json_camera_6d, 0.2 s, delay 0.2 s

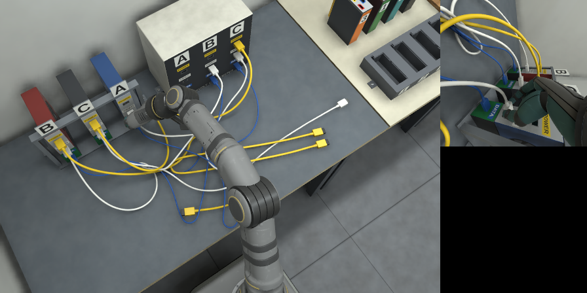R -238 -81 1144, -34 -17 93, -85 48 -22, 7, tips 12 26 104, 13 53 105, 5 38 53. Base. Camera 1127, 0 -38 -92
{"arm": {"position": [-0.238, -0.081, 1.144], "rotation": [0.411, 0.859, 0.304, -0.848, 0.483, -0.219], "gripper": 0.007, "thumb": [0.012, 0.026, 0.104], "index": [0.013, 0.053, 0.105], "middle": [0.005, 0.038, 0.053]}, "base": [0.000, 0.000, 0.000]}

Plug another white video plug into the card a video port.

{"arm": {"position": [-0.237, -0.081, 1.144], "rotation": [0.411, 0.859, 0.304, -0.848, 0.483, -0.218], "gripper": 0.015, "thumb": [0.012, 0.019, 0.104], "index": [0.013, 0.060, 0.105], "middle": [0.005, 0.038, 0.054]}, "base": [0.000, 0.000, 0.000]}
